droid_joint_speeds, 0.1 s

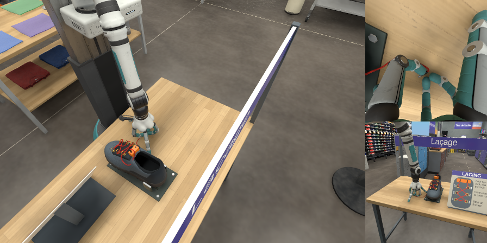R joints 20 67 96 1 17 -92, 525 -169 2, 0 0 -100, 31 95 0, 14, tips 0 -15 132, 113 -37 129, 9 12 133, -8 12 132, -110 -36 132. Torso joints 859. Base. Camera 1028 -482 849, -39 46 -80, 76 65 0

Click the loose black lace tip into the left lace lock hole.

[-0.01, 0.02, -0.04, 0.00, 0.02, 0.01, 0.91, 0.000, 0.000, 0.000, 0.000, 0.000, 0.000, 0.000, 0.000, 0.000, 0.000, 0.000, 0.000, 0.000, 0.000, 0.000, 0.000, 0.000, 0.000, 0.00]
